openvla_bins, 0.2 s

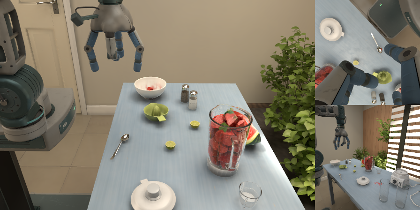R -114 -112 727, 0 86 51, 2 -51 86, 61, tips 0 13 135, 57 0 163, 0 93 158, -57 0 163. Camera 610, 0 -86 -51

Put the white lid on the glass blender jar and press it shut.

131 134 126 128 137 133 80 128 134 122 126 128 128 128 128 128 130 128 128
